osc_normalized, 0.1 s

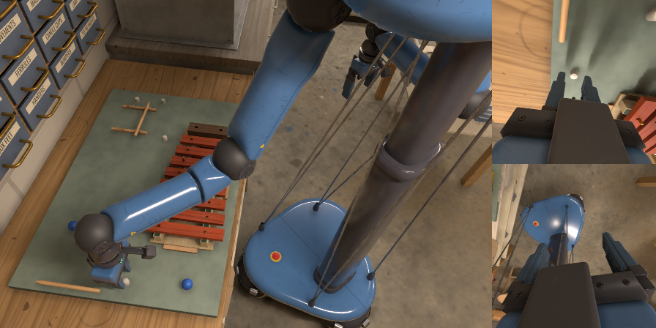R 195 -223 127, 0 0 -100, -7 -100 0, 94. L 110 700 62, 0 0 -100, 70 -72 0, 31. Base. Camera -307 695 930, 46 -41 -79, -62 -79 4

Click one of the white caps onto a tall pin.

[0.000, 0.000, 0.000, 0.000, 0.000, 0.000, -1.00, -0.003, -0.006, -0.021, 0.000, 0.000, 0.000, 0.35, 0.000, 0.000, 0.000]
